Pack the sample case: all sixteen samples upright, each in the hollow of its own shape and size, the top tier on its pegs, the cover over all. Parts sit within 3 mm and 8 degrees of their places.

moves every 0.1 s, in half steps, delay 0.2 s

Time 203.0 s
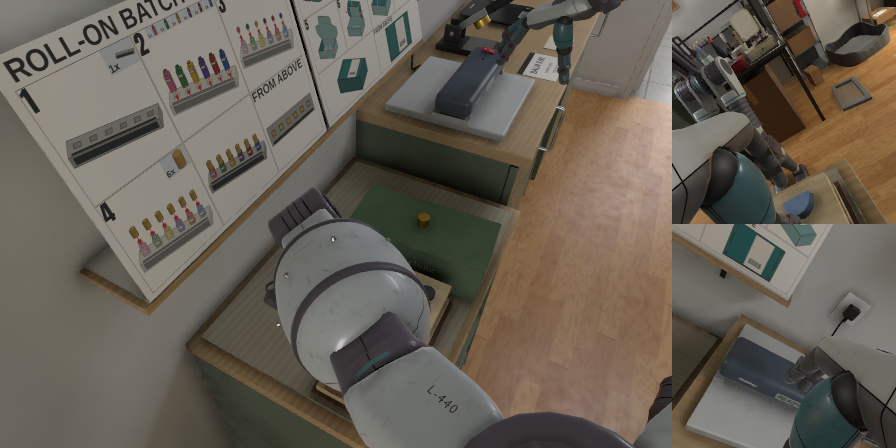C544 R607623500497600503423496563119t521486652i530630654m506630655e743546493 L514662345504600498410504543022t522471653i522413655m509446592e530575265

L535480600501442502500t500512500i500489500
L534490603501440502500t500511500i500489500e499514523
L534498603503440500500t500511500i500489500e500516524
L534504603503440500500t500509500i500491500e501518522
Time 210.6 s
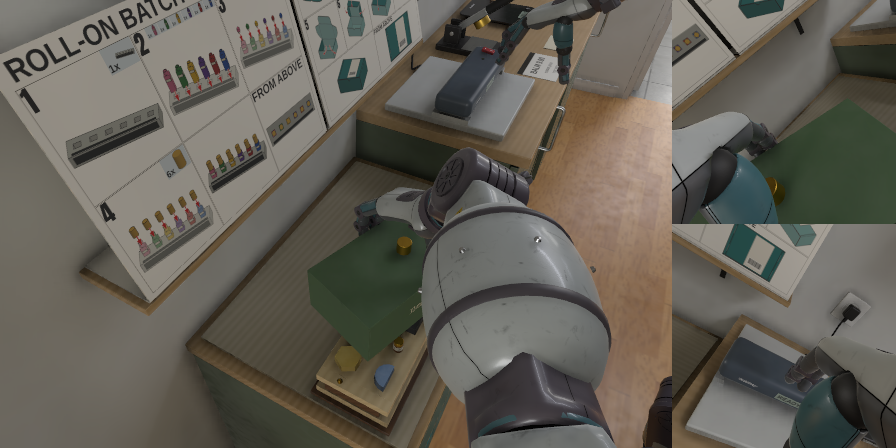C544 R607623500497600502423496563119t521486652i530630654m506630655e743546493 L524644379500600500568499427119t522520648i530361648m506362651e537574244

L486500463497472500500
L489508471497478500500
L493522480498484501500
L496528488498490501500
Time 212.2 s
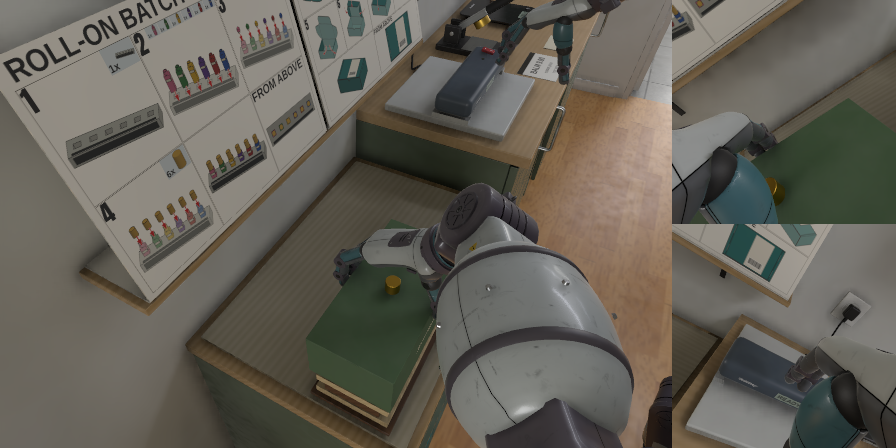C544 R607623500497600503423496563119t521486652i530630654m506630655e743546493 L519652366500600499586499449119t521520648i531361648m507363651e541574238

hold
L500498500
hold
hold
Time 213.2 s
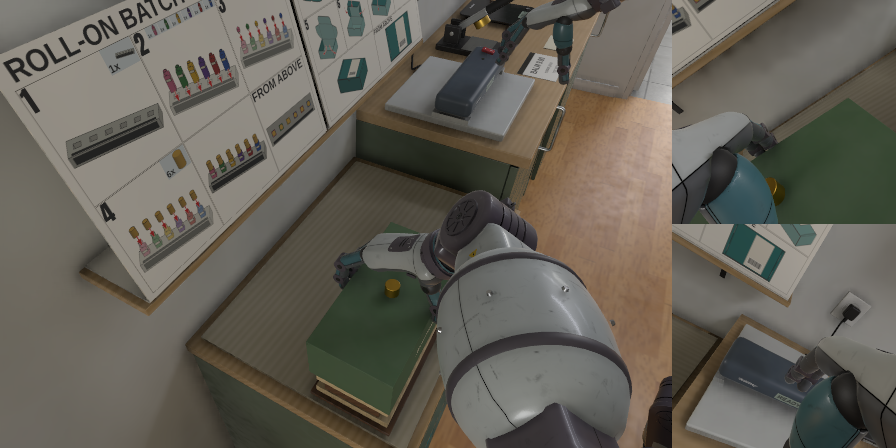C544 R607623500497600502423496563119t521486652i530630654m506630655e743546493 L519654366499600500586501450119t521520648i531361648m507363651e542576238

L500500500
hold
hold
L500500500500502503500
L500500500499502506500
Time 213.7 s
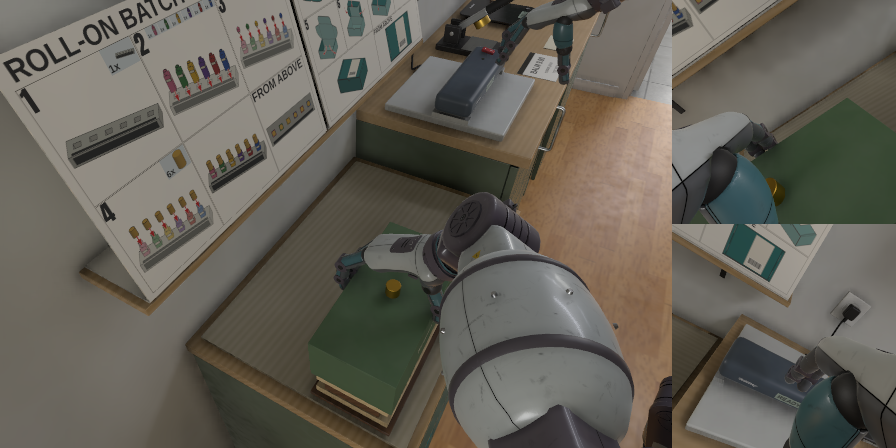C544 R607623500497600503423496563119t521486652i530630654m506630655e743546493 L519654367499600501587502450119t522520648i530362648m506363651e542576238

L500500500
L500500500
L500500500501500502500
hold
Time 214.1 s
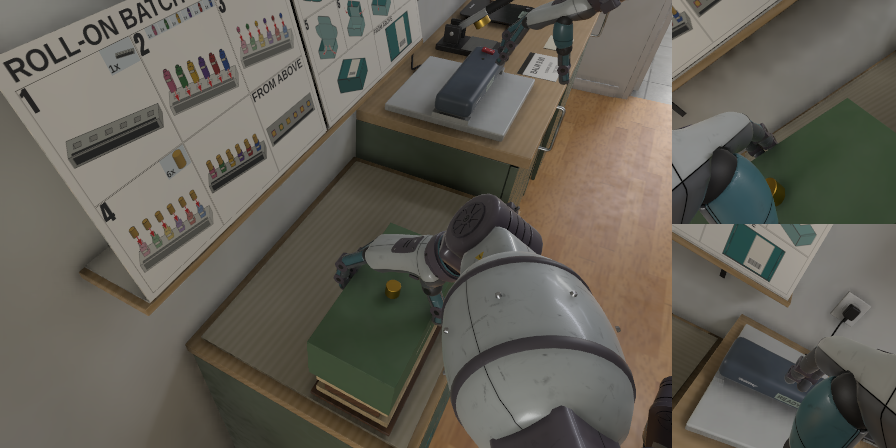C544 R607623500497600503423496563119t521486652i530630654m506630655e743546493 L519654367496600500586503449119t522520648i530362648m506363651e542576238

hold
Lt498489503m501508501
hold
L500500500502500503500
L500500500505500507500
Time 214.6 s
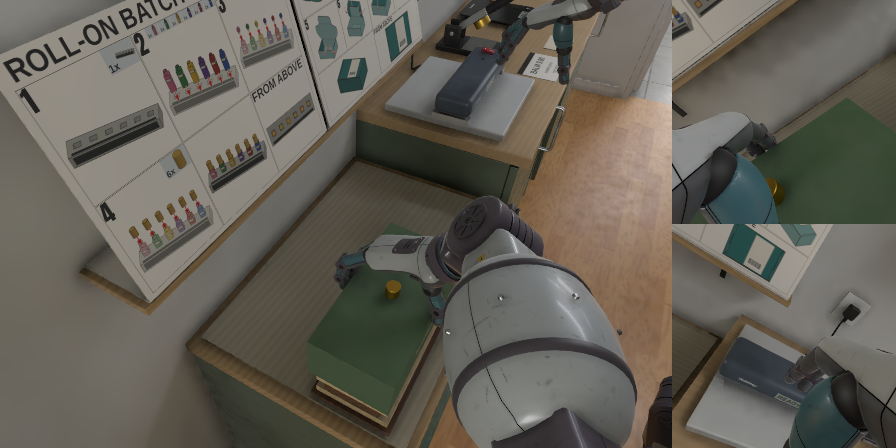C544 R607623500497600503423496563119t521486652i530630654m506630655e743546493 L519655367496600501586504449119t522520648i530362648m506363651e542576238

L500502500505500507500
hold
hold
hold
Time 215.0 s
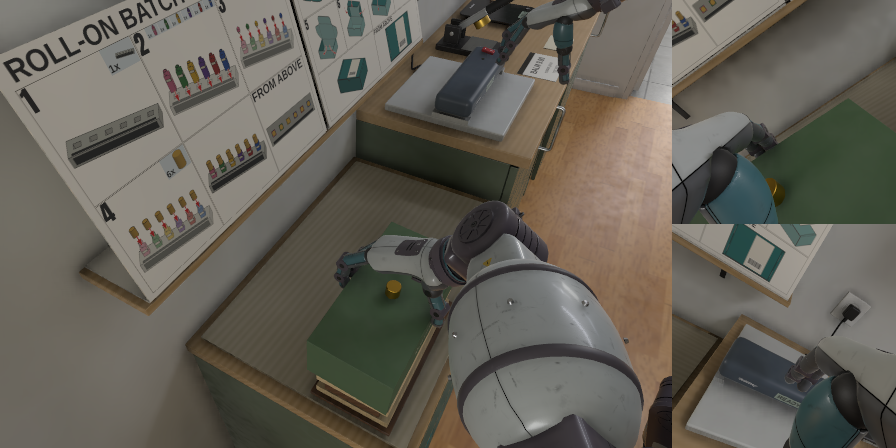C544 R608622500497600503423496563119t521486652i530630654m506630655e743546493 L519655367493600503586508449119t521521647i530362648m506363651e543577237

L498506501502500506500
L498508501503498508500
L499508498
L499508498503500505500
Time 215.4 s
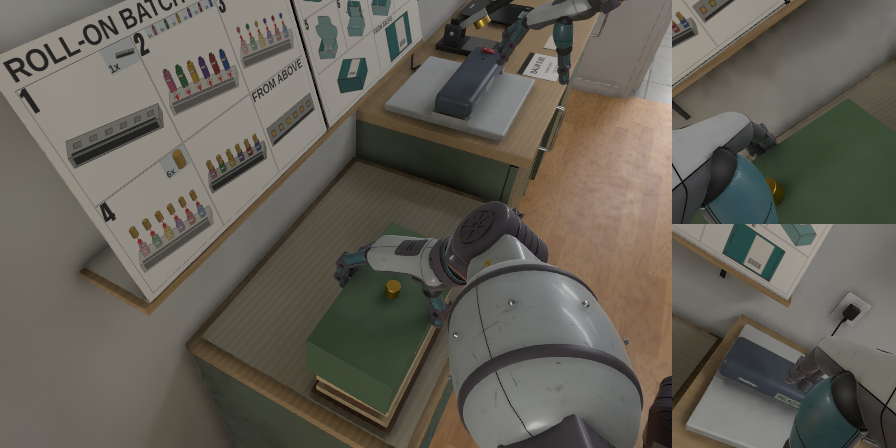C544 R608623500497600502423496563119t521486652i530630654m506630655e743546493 L519655367491600503586509450119t521521647i530362648m506363651e543577237

hold
hold
hold
L499500498
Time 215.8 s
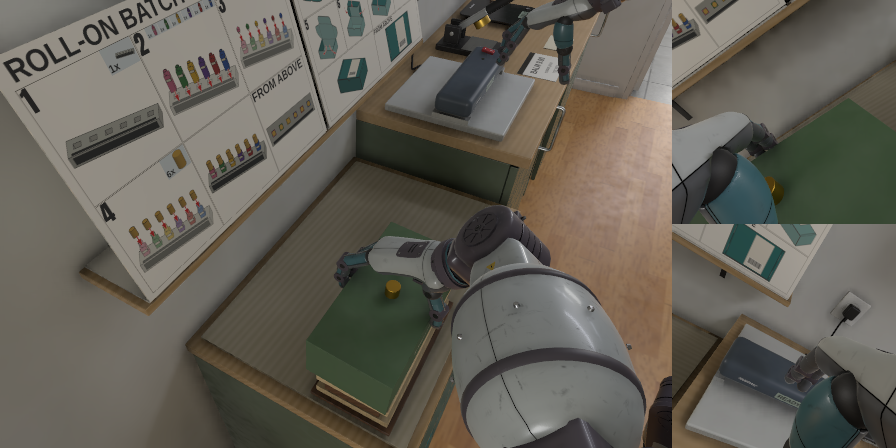C544 R608623500497600502423496563119t521486652i530630654m506630655e743546493 L519655367491599504586510450119t520521647i530362648m507363651e543577237

L499492498t501488504i499511504m499508502
L497484500
L498478501
L500476500
L503478500
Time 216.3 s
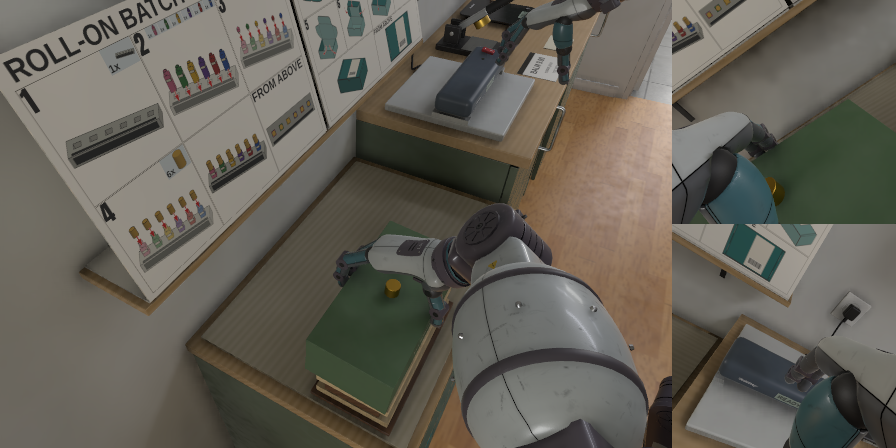C544 R607623500497600503423496563119t521486652i530630654m506630655e743546493 L518653367490599505586511450119t521522647i530362649m506364651e543577237

hold
L500494500
hold
hold
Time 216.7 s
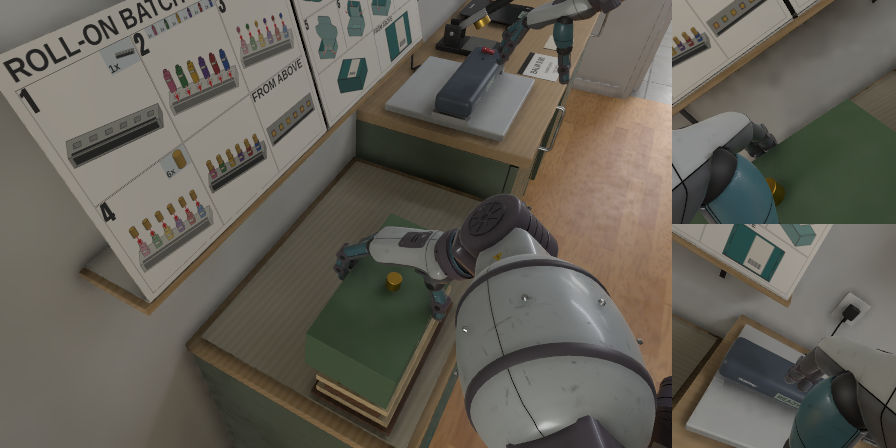C544 R608622500497600503423496563119t521486652i530630654m506630655e743546493 L519650367489599505586512450119t522522647i530362649m506364652e543576236

L500506500496500491500e493494510
L500512500490500483500
L500514503492500486500
L501514502
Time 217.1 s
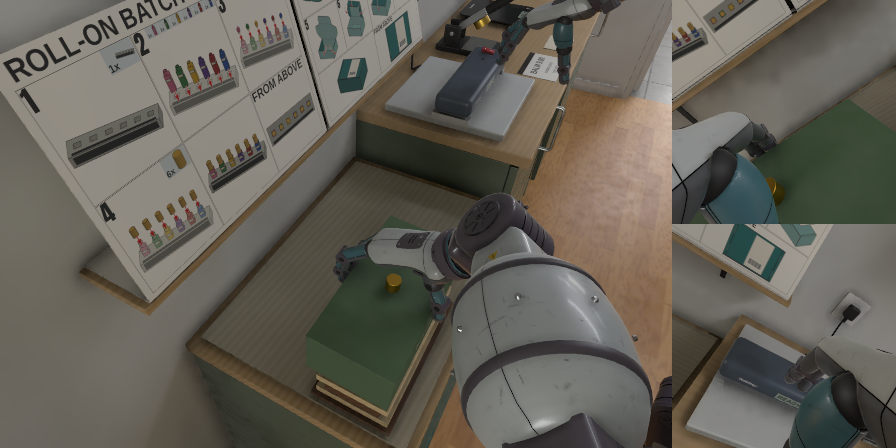C544 R608622500497600503423496563119t521486652i530630654m506630655e743546493 L519651367493600503586508450119t522522647i530362649m506364652e543575236

L502510499
L500508500t499487503i500510503m500507501
L500504500
hold
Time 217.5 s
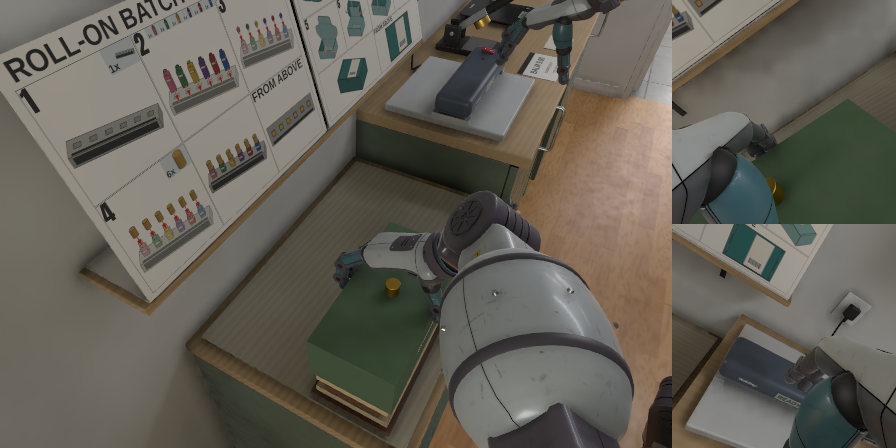C544 R607623500497600502423496563119t521486652i530630654m506630655e743546493 L519654367497600501586503450119t522522647i530362649m506364652e542576238

hold
hold
L502502499
L502504499499502498500
L502514499
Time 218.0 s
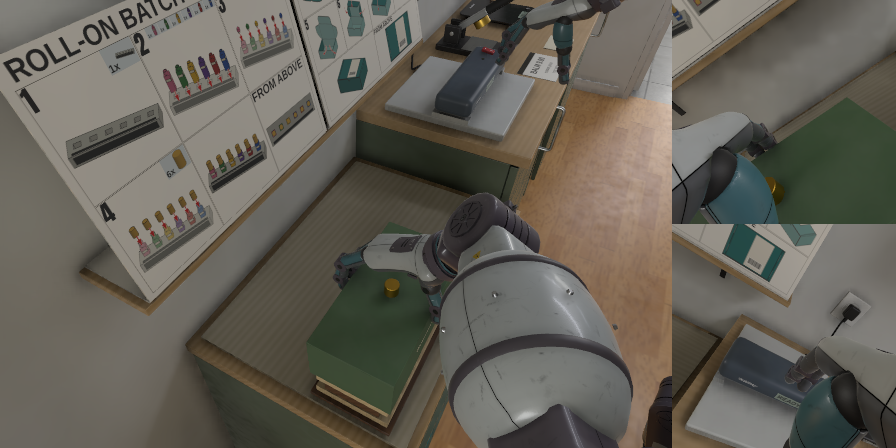C544 R607623500497600503423496563119t521486652i530630654m506630655e743546493 L519654367497600501586503450119t522520648i530362648m506363651e542576238

L500522500
L502530499t497489503i500512504
L502526499
L500524500
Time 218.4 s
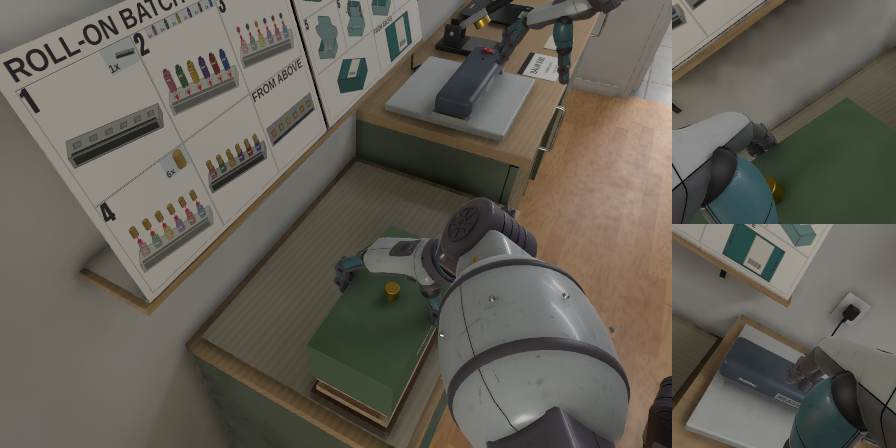C544 R608623500497600503423496563119t521486652i530630654m506630655e743546493 L519657367498600500586502449119t522520648i530362648m506363651e542577239

L500522500
L502520499
L502516499
hold
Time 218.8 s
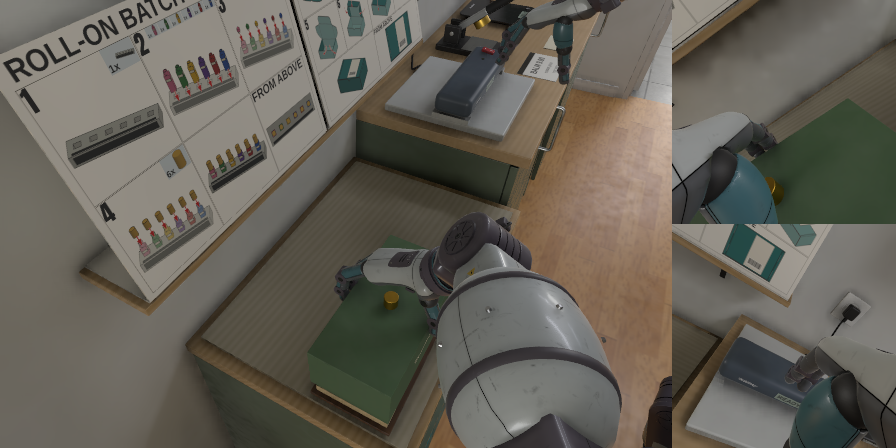C544 R607623500497600503423496563119t521486652i530630654m506630655e743546493 L519663366498600500586502449119t520521647i530362648m506363651e543580239

L500502500
hold
hold
L501498502500498500500
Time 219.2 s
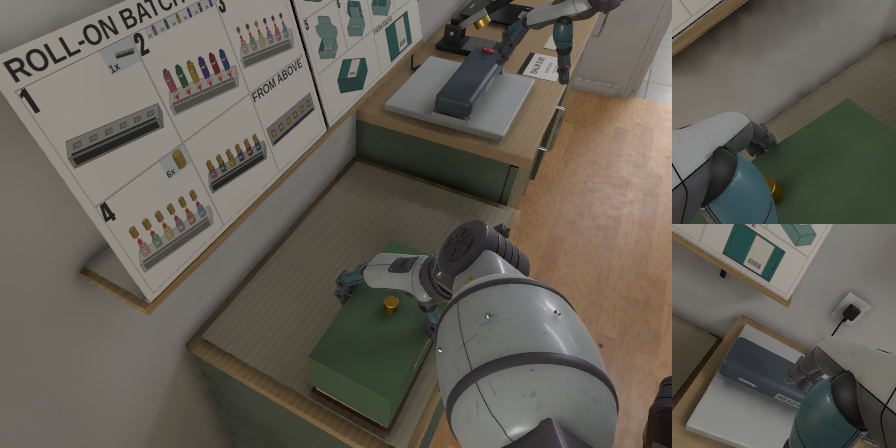C544 R607623500497600503423496563119t521486652i530630654m506630655e743546493 L519665366498600500586502449119t520521647i530362648m506363651e543581239

L500498503501496502500
Lt500489503
hold
hold
L502500499498500501500
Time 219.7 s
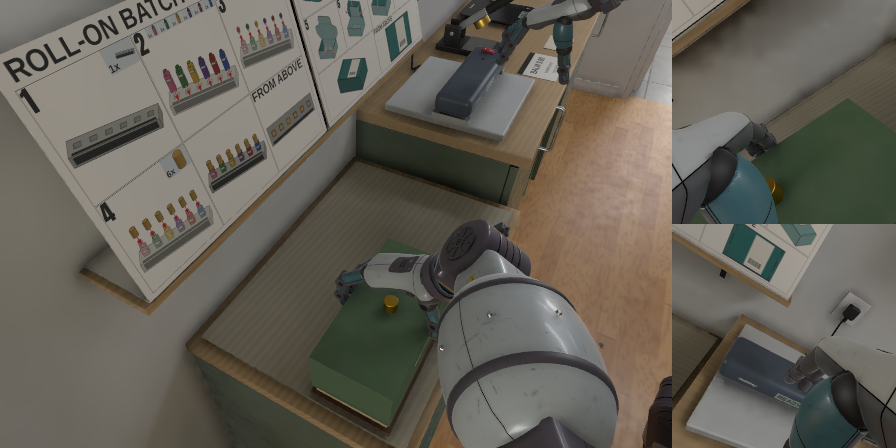C544 R607623500497600502423496563119t521486652i530630654m506630655e743546493 L519665367497600501587503450119t521521647i530362648m506363651e543581240

L502504499e496496505
L502512499
L500516500
L500520500
L500514500
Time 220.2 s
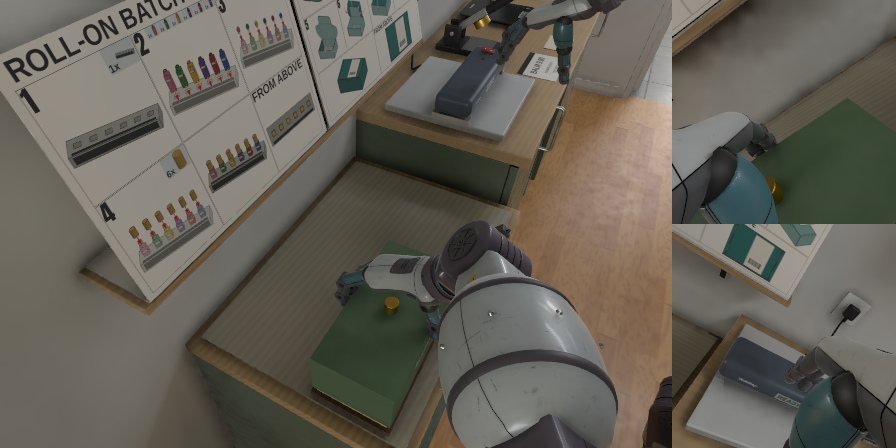C544 R607622500497600503423496563119t521486652i530630654m506630655e743546493 L519666367497600500587503450119t521521647i530362648m506363651e543581240

L500508500
hold
hold
hold
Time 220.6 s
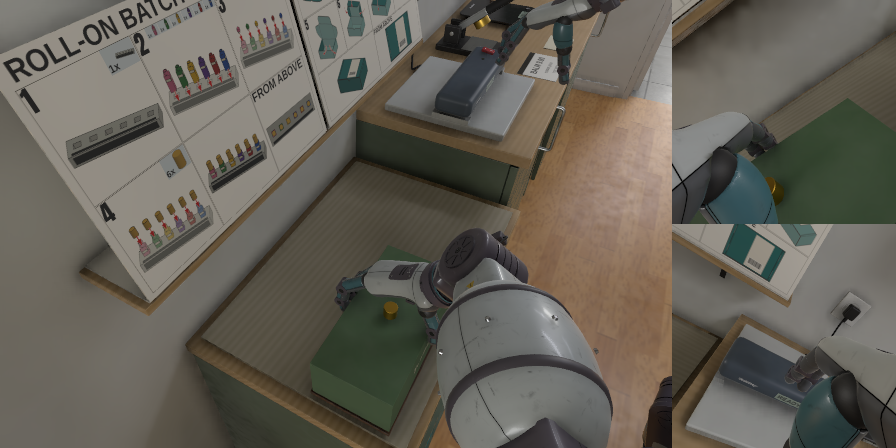C544 R607623500497600503423496563119t521486652i530630654m506630655e743546493 L519670367497600500587503450119t521521647i530362648m506363651e543583241

L500500500t500495502i500506502m500504501
L500502500t499500500i500500501m500500501
Lt500500499i500499500m500499500
Lt500500499i500500499m500499499
Lt500501499i500500499
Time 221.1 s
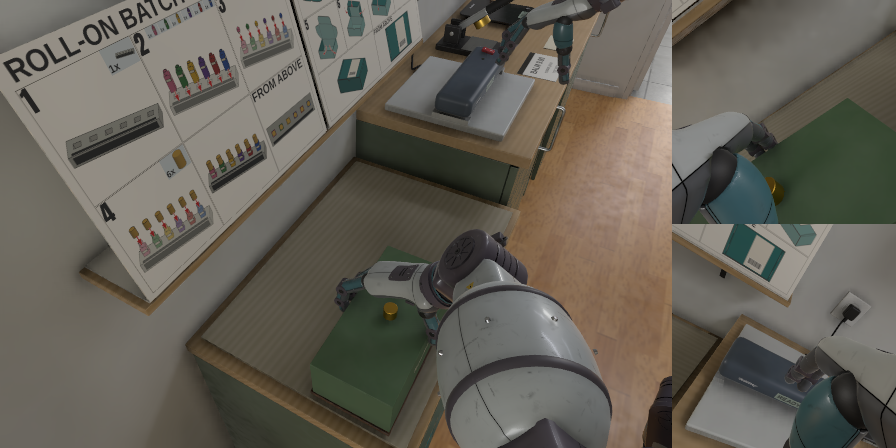C544 R607623500497600503423496563119t521486652i530630654m506630655e743546493 L519670367497600500587503450119t521522647i530360648m506362651e543583241

Lm500499499
Lt506506497i500495496m500495496
Lt502507496i500493495m500493495
Lt499505496i500495496
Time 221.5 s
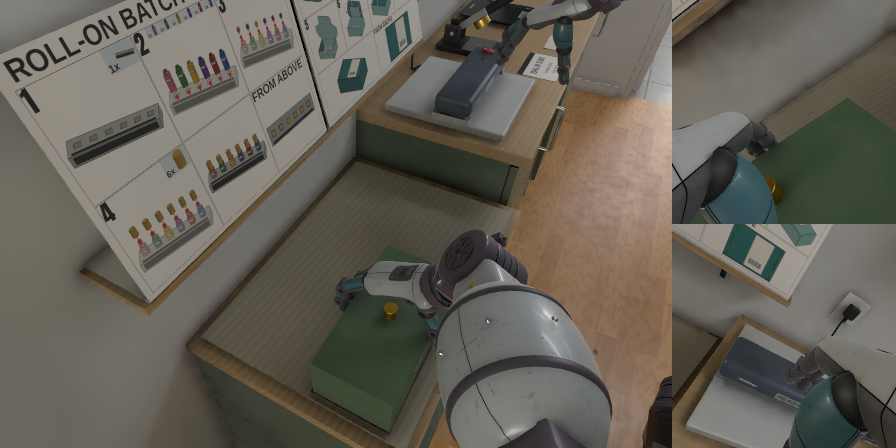C544 R607623500497600503423496563119t521486652i530630654m506630655e743546493 L519670367497600500587503450119t521523646i530359647m506361650e543583241

Lt496501499i500499500m500498498
L500490500t498503498i500497498m500496496
L500476497t499504498
L499462491i500498498
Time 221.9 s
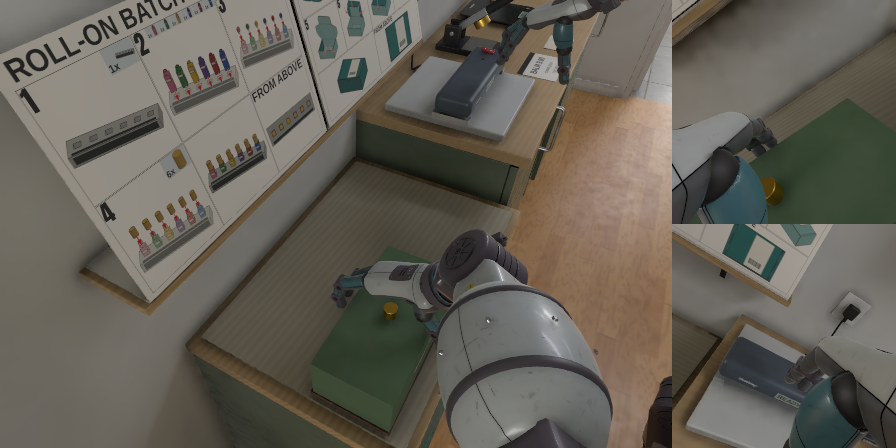C544 R608623500497600502423496563119t521486652i530630654m506630655e743546493 L519670367497600500587503450119t522529642i530354643m506355645e543583241

L496456481499500498500
L491462460
L488474438
L484492416499500498500
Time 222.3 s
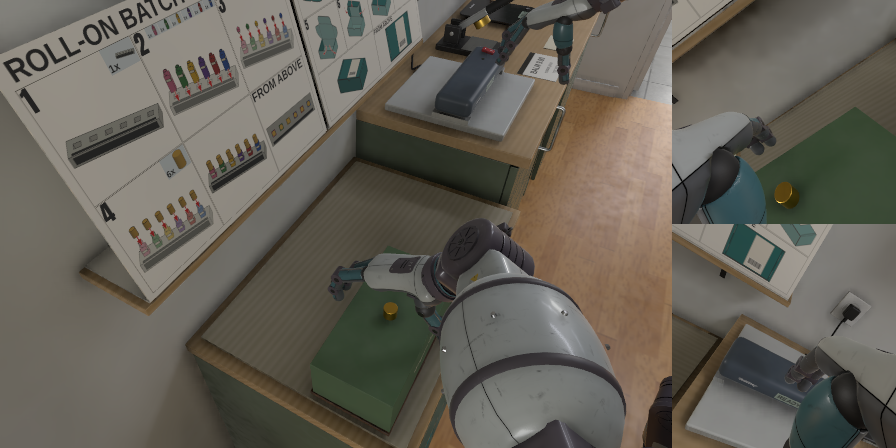C544 R608623500497600502423496563119t521486652i530630654m506630655e743546493 L519662364497600500587502450119t520533640i530351641m506351642e543579238

L483498411499500496500
L484488423
L488466442
L492444461
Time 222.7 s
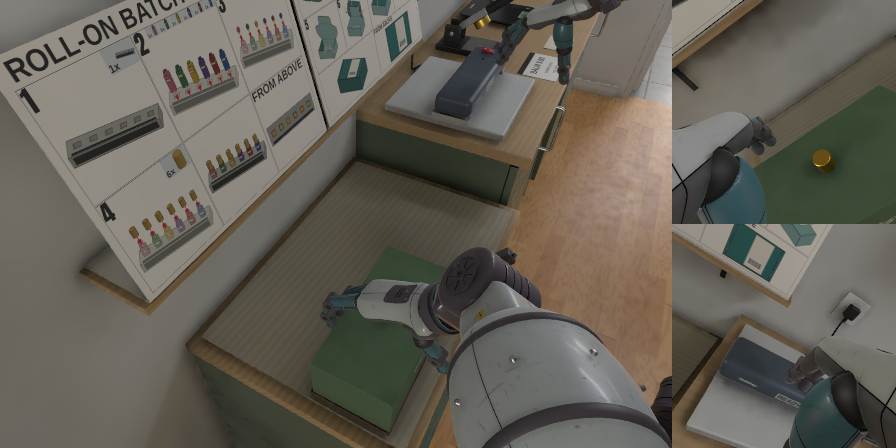C544 R608623500497600502423496563119t521486652i530630654m506630655e743546493 L516660347499600499587501451119t520533640i530351641m506351642e547569226

L496432473499500498500
L496440483
L499458491
L499482496
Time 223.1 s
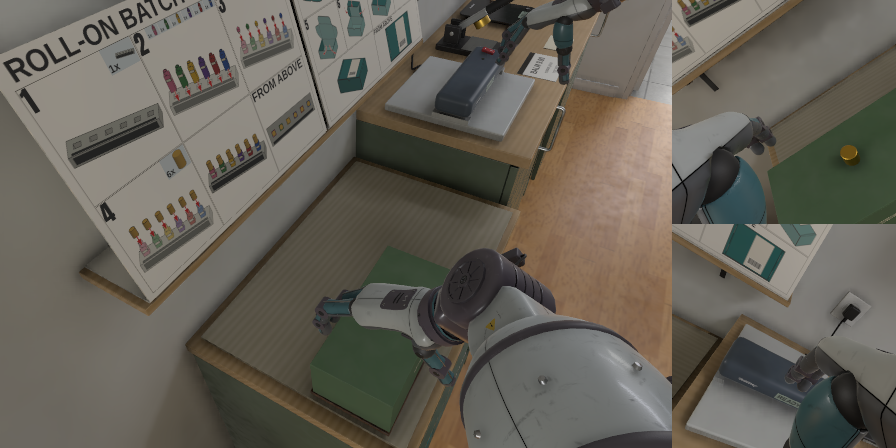C544 R608623500497600502423496563119t521486652i530630654m506630655e743546493 L514649340499600500587500451119t520533640i530351641m506351642e551558218

hold
hold
hold
hold
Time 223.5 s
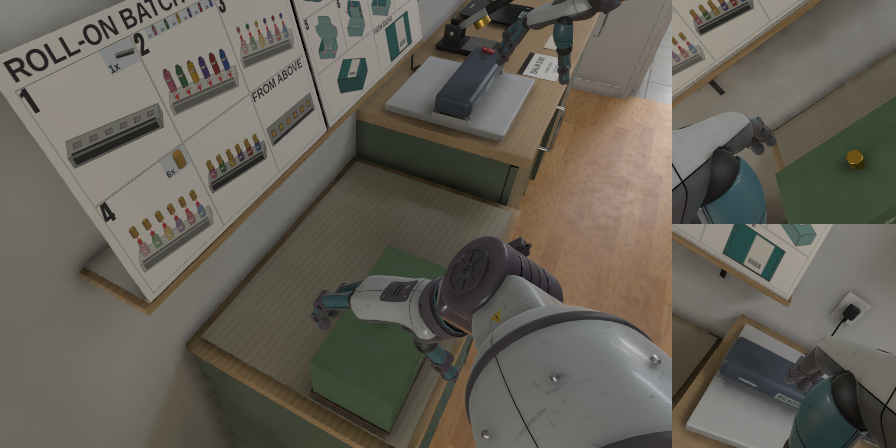C544 R608623500497600502423496563119t521486652i530630654m506630655e743546493 L514645339500600499587500451119t520533640i530351641m506351642e552554216

hold
hold
hold
hold
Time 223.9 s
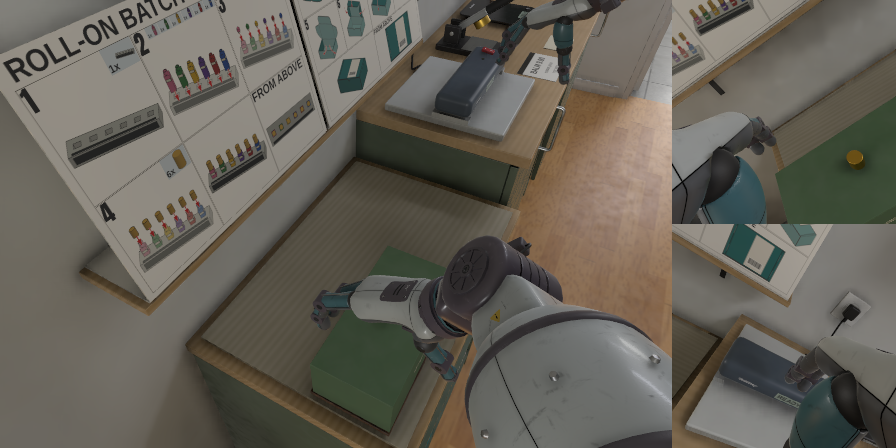C544 R608623500497600503423496563119t521486652i530630654m506630655e743546493 L514645339500600499587500451119t520533640i530351641m506351642e552554216

hold
hold
hold
hold
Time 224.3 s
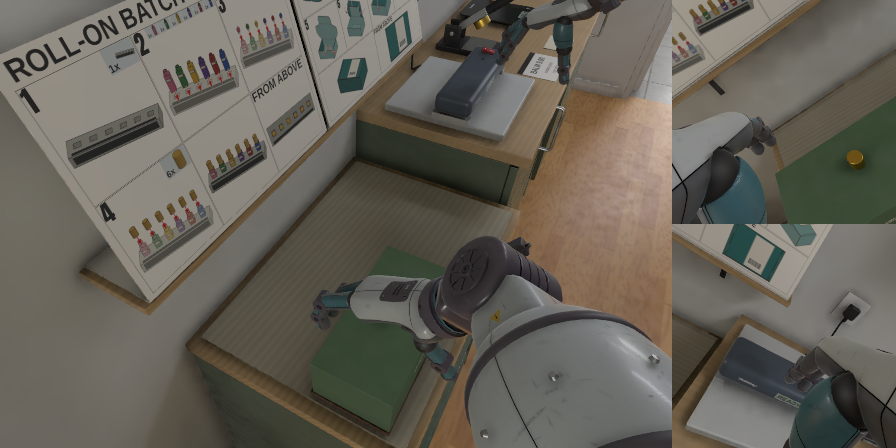C544 R607623500497600503423496563119t521486652i530630654m506630655e743546493 L514645339500600499587500451119t520533640i530351641m506351642e552554216

done
